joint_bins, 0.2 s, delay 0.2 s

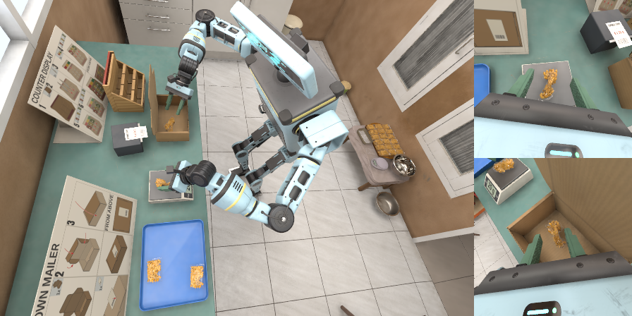R joints 110 65 -87 126 -113 46 24, 517 -185 103, 51 48 -71, 70 -72 1, 45. L joints 94 40 -63 100 -121 60 20, 644 139 106, 58 -41 -71, -57 -82 0, 72. Torso joints 380. Base. Camera 674 515 987, -34 -37 -87, -90 40 18

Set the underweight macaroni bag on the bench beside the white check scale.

128 128 128 128 128 128 128 104 128 128 128 129 128 128 128 168 128 128 128 128
